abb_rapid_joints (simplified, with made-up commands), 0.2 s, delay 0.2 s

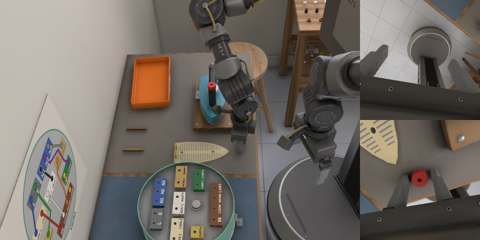R joints 80 8 -117 103 -65 -16 34, 409 -77 778, 0 0 -100, -50 -86 0, 40. L joints 140 19 -138 144 -39 10 -161, 347 201 1052, 0 0 -100, 0 -100 0, 110. Torso joints 761. Base. Camera 712 675 1930, -9 -62 -78, -96 27 -10
T_ROB_R: MoveAbsJ [79.7,7.8,-116.8,102.5,-64.6,-16.0,33.7], v10, fine, tool0;
T_ROB_R: g_MoveTo 39.9;
T_ROB_L: MoveAbsJ [139.7,18.9,-138.0,143.8,-38.7,9.9,-161.1], v10, fine, tool0;
T_ROB_L: g_MoveTo 110.0;
Set_torso [761.2];
Set_base [0.0,0.0,0.0];

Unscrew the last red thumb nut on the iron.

T_ROB_R: MoveAbsJ [83.0,8.7,-114.7,106.6,-67.2,-13.9,44.4], v150, fine, tool0;
T_ROB_L: MoveAbsJ [139.7,18.9,-138.0,143.9,-38.7,9.8,-161.0], v10, fine, tool0;
Set_base [0.2,0.0,0.0];
